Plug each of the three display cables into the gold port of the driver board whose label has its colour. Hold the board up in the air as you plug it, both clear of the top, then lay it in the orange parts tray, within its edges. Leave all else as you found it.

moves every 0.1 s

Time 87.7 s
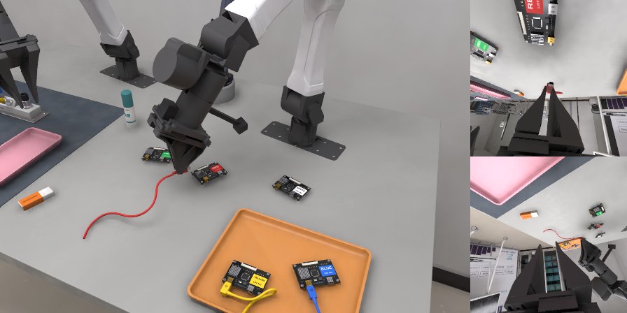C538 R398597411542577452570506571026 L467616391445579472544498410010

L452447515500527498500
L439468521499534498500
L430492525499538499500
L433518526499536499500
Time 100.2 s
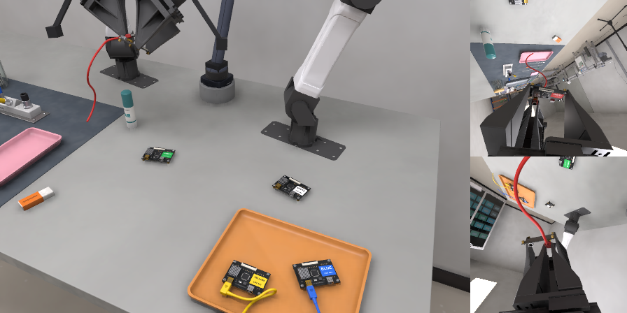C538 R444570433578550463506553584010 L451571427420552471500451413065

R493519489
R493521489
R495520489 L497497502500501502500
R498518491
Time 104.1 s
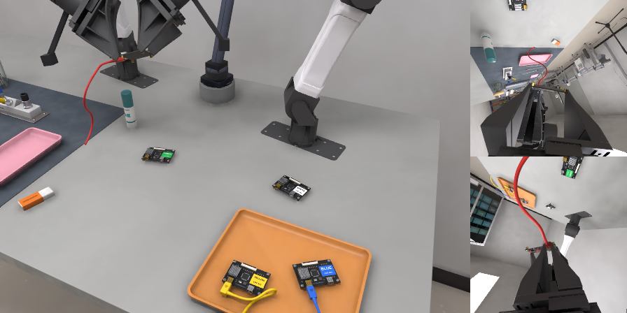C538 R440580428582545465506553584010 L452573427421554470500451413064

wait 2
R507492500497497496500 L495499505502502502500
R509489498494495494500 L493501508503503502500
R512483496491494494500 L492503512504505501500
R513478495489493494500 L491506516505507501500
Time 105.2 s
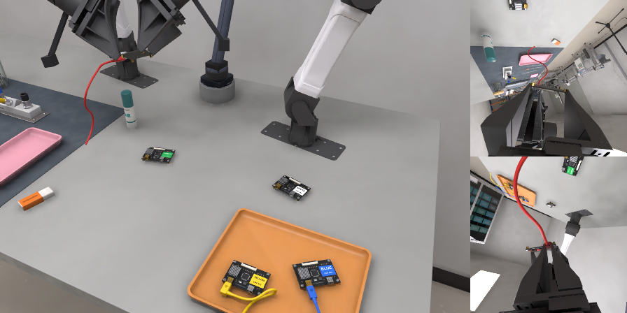C538 R441579428584543466507554584010 L452572427421553470501451413064

R526484512
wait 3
R534479515500486489500 L477486508503502511500
R542474518500483487500 L472482509504503514500
R549467523495481484500 L467479510505503517500
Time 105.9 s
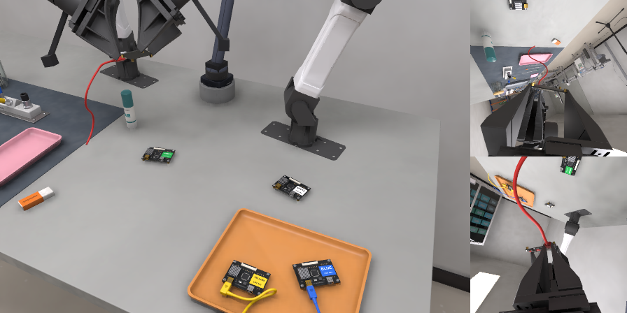C538 R442579428584543467506552585010 L452572427421553470500451413064

R556460530490478480500 L461475512505504519500
R560456532491474477500 L457471514506504522500
R561454534495471476500 L454469515507505523500
R563453536495471477500 L454468515
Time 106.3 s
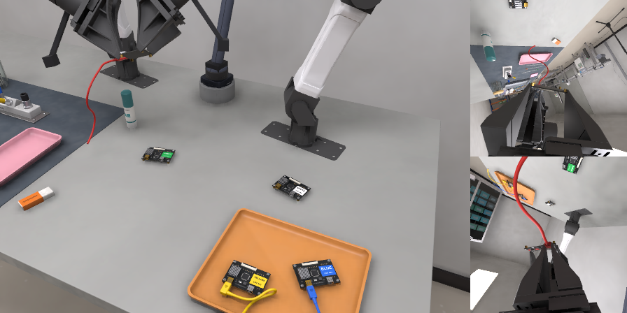C538 R443578428585541467506555584010 L451572427420552470501451413064

R563453538494474479500 L455469515507505523500
R561456538496475477500
R556460534499475475500 L457470515506505522500
R540474524499481482500 L468479511505503516500
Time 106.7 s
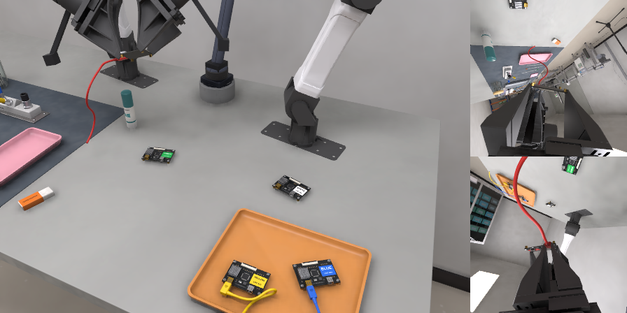C538 R443578428584542466507554584010 L451572427420553470501451413064

R524485513498488490500 L479487507503502510500
R520487511498490492500 L482488505502502509500
L482488506
hold
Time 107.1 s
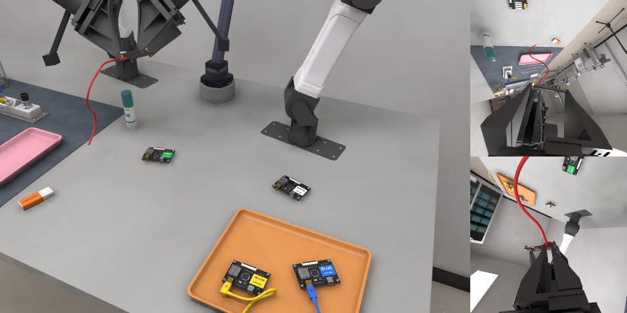C538 R442579428583544466505555584010 L452572427421553470501451413064

hold
hold
R503498502501500499500 L498498501500500501500
R486509496502507506500 L513506497498499494500
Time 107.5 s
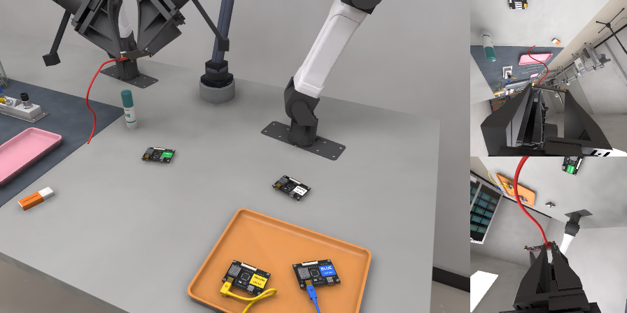C538 R442579428583544466506554584010 L452573427421553470500451413064

R483511494502509507500 L516507496498499493500
R485509494501507506500 L514506496
R493503498500503502500 L507502498499500497500
R501498500499500500500 L501499499499500500500
R501498500499500500500 L500499500
R501498500
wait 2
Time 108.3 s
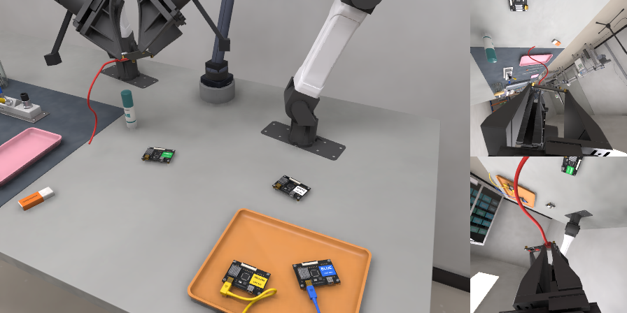C538 R442579428582545465506554584010 L452573427421554470500451413064

R499498500499500500516
hold
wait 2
R499496501
R498493503
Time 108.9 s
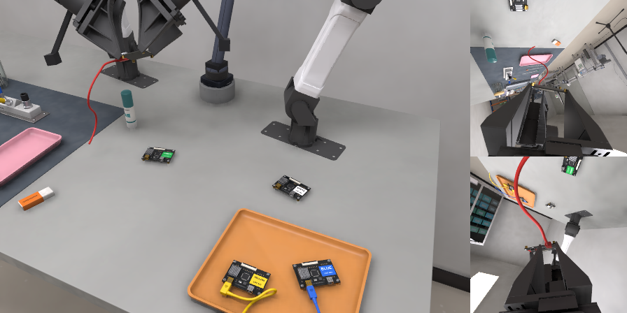C538 R442579428582545465507554584026 L452573427421554470500451413064

R495488506
R491483509
R480483510 L501500494501498499500
R467489508500500501500 L501503485502495498500
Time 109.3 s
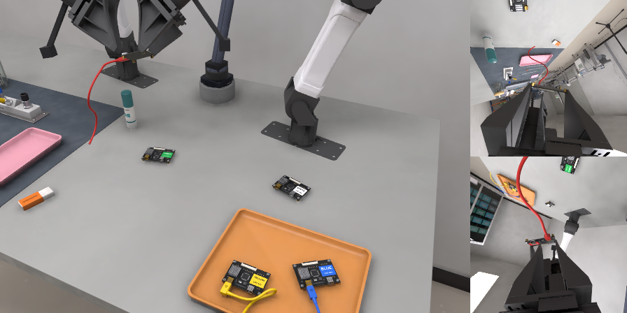C538 R439576431582545465506554584026 L453573427422555470500451413064

R460492507 L502504467505489497500
R464493505 L506506445508482496500
R474493505 L512506429511478496500
R483493504 L518506423512475496500
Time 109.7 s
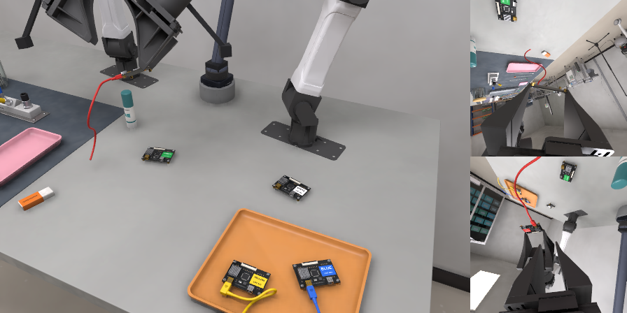C538 R426573433581546465506554584026 L455576411431561461513458410064

R489493503 L525507424513475498500
R493494502 L532509426513474499500
R495495501499500500500 L540511429513474500500
L545513432514474501500
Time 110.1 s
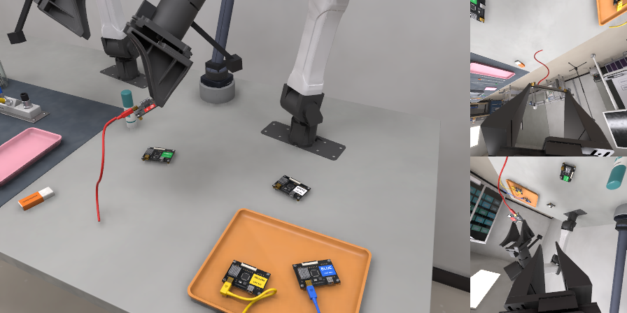C538 R423571434581546465506554584026 L465580385446570453539471413064

R498497500 L550517437513475502500
R499497500 L554523441513475503500
R499496500 L557528448512477504500
R498496500499500500500 L559534455511478505500
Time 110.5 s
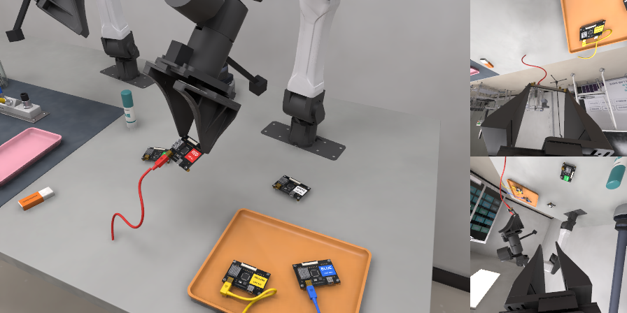C538 R423570434581546465505554584026 L483587364458576450563485424064

R497495501 L558542467509480506500
R497495501 L554550479506483505500
R497496501 L545554491504487504500
R496496501499500499500 L534554502503491503500
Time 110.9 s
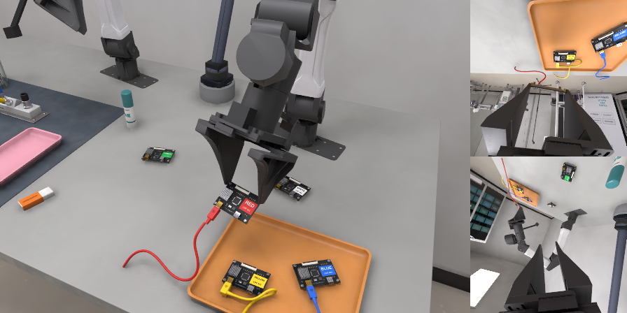C538 R422569435581546464505555583026 L502604355465578449578494438064

R496497500 L523546508501495503500
R496497499498500500500 L515537509500497502500
R497497498 L509527508
R498498498 L505518506
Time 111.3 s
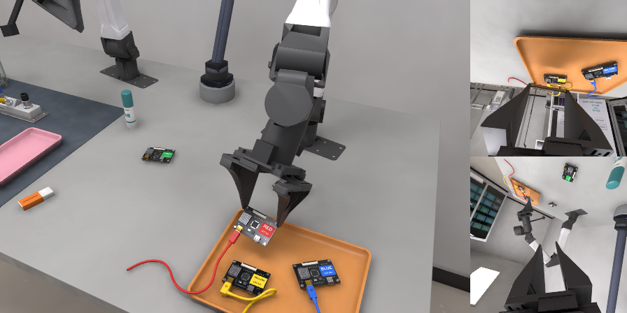C538 R421568435581546464505556582026 L509618358466579449581497442064

L502510504
L501504502
hold
hold
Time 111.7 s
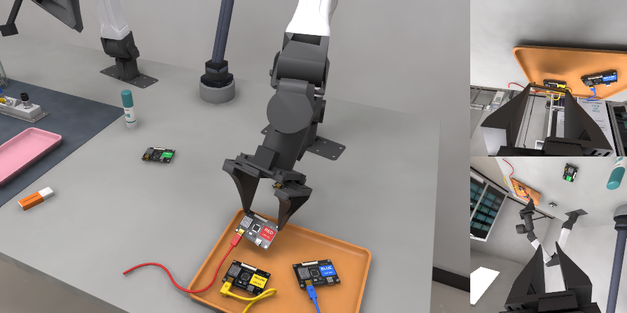C538 R421568435581546464505556582026 L509621359466579449581497442064

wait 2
L501507500500499502509
L501515501501499502500
L501518501502499502500
L500517500
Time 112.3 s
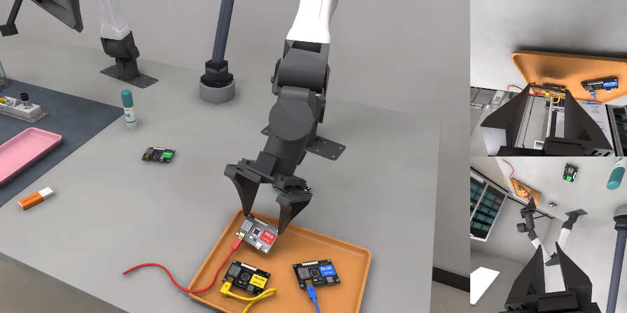C538 R421568435581546463505556582026 L510625360465579449582499442065

L502519502500500500500
L503522504
L504523506
L504520505
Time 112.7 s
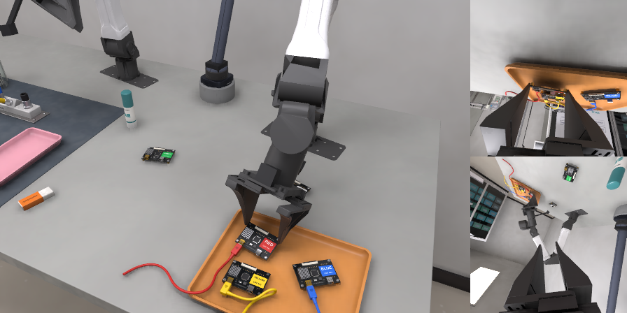C538 R421568435581546463505556582026 L510631360465578449582499442065

L503515503
L502511502
L502505502501500499500
L502500502501500500500
L502500502501500500500
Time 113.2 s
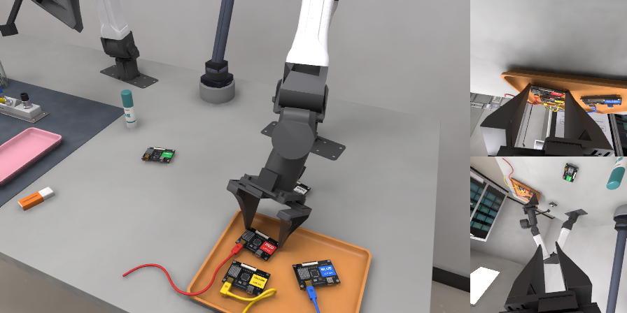C538 R421568435581546463505556582026 L510632360464577448582499442065

hold
hold
R499499499500500499540 L502498501500500499511
R499499499500500499540 L501496499
R500500500500500499540 L501493498499500500500
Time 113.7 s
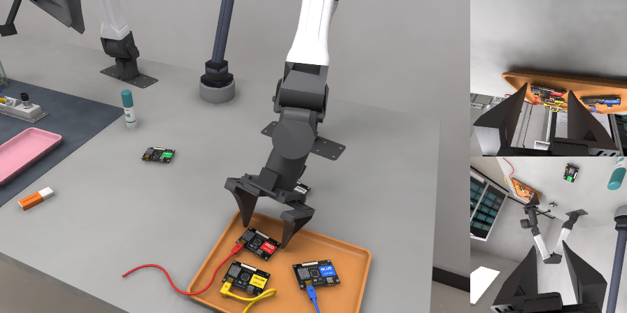C538 R420568434581546463505557582060 L510632360465578448581499442075

R501500501500500499526 L501488498
R500500501 L500481499
L501473499
R500500501500500500500 L502459499
